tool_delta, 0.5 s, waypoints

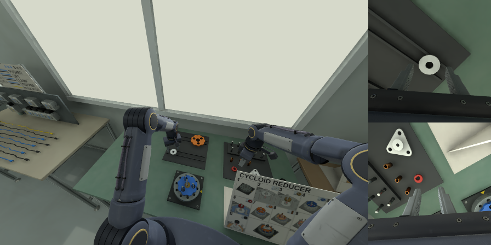R 312 584 360, -1 100 0, -66 0 -75, 32. L -78 710 537, -1 100 0, -95 -1 -32, 61. Base. Camera 761, 0 65 76, 100 0 0

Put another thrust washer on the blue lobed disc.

R636447494500500526500 L500500500 B500500500
